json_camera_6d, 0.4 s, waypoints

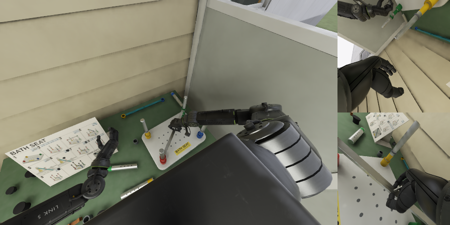R 38 118 761, -1 58 82, -94 -29 20, 7, tips 14 25 90, 15 51 91, 5 38 53, -9 36 47, -18 35 43. L -287 98 510, -60 -68 42, -80 49 -36, 42, tips 13 -12 104, 18 -67 105, 4 -67 105, -10 -67 102, -23 -68 92. Base. Camera 833, 0 -57 -82
{"right": {"position": [0.038, 0.118, 0.761], "rotation": [-0.352, 0.762, -0.544, -0.936, -0.292, 0.197], "gripper": 0.007, "thumb": [0.014, 0.025, 0.090], "index": [0.015, 0.051, 0.091], "middle": [0.005, 0.038, 0.053], "ring": [-0.009, 0.036, 0.047], "little": [-0.018, 0.035, 0.043]}, "left": {"position": [-0.287, 0.098, 0.510], "rotation": [-0.037, 0.551, 0.834, -0.798, 0.486, -0.357], "gripper": 0.042, "thumb": [0.013, -0.012, 0.104], "index": [0.018, -0.067, 0.105], "middle": [0.004, -0.067, 0.105], "ring": [-0.010, -0.067, 0.102], "little": [-0.023, -0.068, 0.092]}, "base": [0.000, 0.000, 0.000]}

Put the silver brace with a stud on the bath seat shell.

{"right": {"position": [0.038, 0.118, 0.762], "rotation": [-0.352, 0.762, -0.544, -0.936, -0.292, 0.196], "gripper": 0.014, "thumb": [0.014, 0.019, 0.091], "index": [0.015, 0.058, 0.091], "middle": [0.005, 0.038, 0.053], "ring": [-0.009, 0.036, 0.046], "little": [-0.018, 0.035, 0.043]}, "left": {"position": [-0.287, 0.098, 0.510], "rotation": [-0.038, 0.551, 0.834, -0.798, 0.486, -0.357], "gripper": 0.043, "thumb": [0.013, -0.012, 0.104], "index": [0.018, -0.067, 0.105], "middle": [0.004, -0.067, 0.105], "ring": [-0.010, -0.068, 0.102], "little": [-0.023, -0.069, 0.092]}, "base": [0.000, 0.000, 0.000]}
